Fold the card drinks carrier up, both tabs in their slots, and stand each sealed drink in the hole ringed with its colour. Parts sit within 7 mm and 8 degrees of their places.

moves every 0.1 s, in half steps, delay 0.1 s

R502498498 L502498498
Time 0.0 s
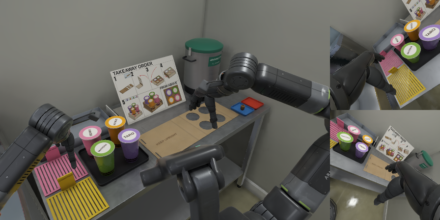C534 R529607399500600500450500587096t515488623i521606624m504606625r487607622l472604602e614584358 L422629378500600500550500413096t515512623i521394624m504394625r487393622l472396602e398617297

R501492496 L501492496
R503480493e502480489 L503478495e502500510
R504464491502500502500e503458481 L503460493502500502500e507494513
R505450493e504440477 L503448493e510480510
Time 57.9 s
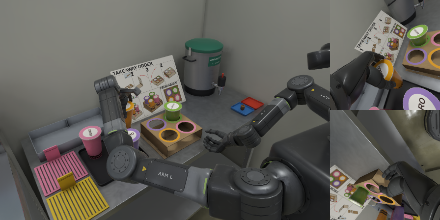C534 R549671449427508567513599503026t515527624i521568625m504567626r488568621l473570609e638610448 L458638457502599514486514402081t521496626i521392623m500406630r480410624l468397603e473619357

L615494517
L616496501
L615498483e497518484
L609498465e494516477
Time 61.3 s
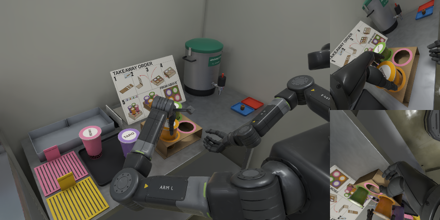C534 R549671449427508567513599503026t515527624i521568625m504567626r488568621l473570609e638610448 L505653450505599514487515402093t523505625i521391623m500403630r479405625l467396602e475635349

L438436485t498496501
L407470481t497506499i500501501m501494499r501493499l502500500
L388492478500500502500t495509497i500502501m502490497r503491498l503500500
L386498477t495510497i500502501m503490497r503491498
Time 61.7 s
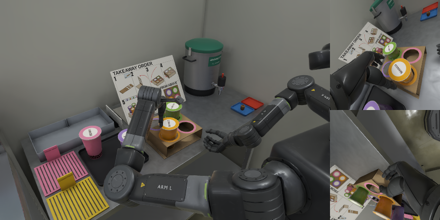C534 R549671449427508567513599503026t515527624i521568625m504567626r488568621l473570609e638610448 L491642447505599515486515402090t520503626i521392623m501404629r480401624l468395602e472629347

L386498477498500502500m503493497r505495498l503500500e486480468
L388496476m502496498r504497499l503500500
L386494477t499502500m501497499r504498499
L388498476500498502500
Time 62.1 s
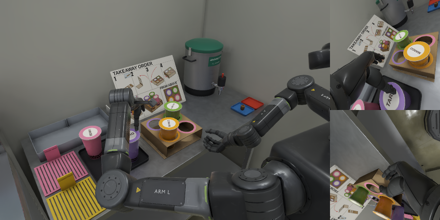C534 R549671449427508567513599503026t515527624i521568625m504567626r488568621l473570609e638610448 L468642442504599514486515402096t516511623i521394624m504395626r486394622l471395602e469626341

L386496477
L386496477499500504500
L388496478
L388494478
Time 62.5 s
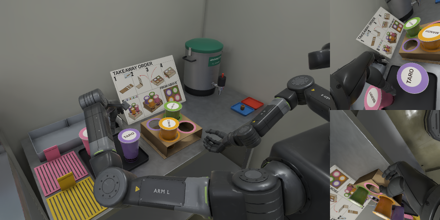C534 R549671449427508567513599503026t515527624i521568625m504567626r488568621l473570609e638610448 L444642438503599514486514402096t515512623i521394624m504394626r487393622l472395602e468623341

L394496479
L405500479
L436510485
L468520492
